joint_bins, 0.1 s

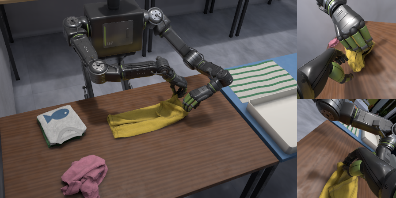R joints 79 -6 -85 76 82 -57 -5, 406 226 91, -1 -1 -100, 8 100 -1, 0, tips 16 42 123, 21 57 125, 5 57 125, -13 52 122, -28 54 110. L joints 44 34 -14 69 90 -102 -75, 509 256 78, 0 -27 -96, 0 96 -27, 48, tips 15 -16 125, 21 -78 125, 4 -79 125, -12 -79 121, -27 -81 109. Torso joints 335. Base. Camera 1447 -396 1138, -67 30 -68, 36 93 6

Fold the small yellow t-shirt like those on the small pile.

128 128 128 128 128 128 128 1 128 128 128 128 128 128 128 128 128 128 128 128 128 128 128 125 128 129 125 130 129 124 133 128 128 128 128 128 128 128 128 128 128 128 128 128 128 128 128 128 128 128
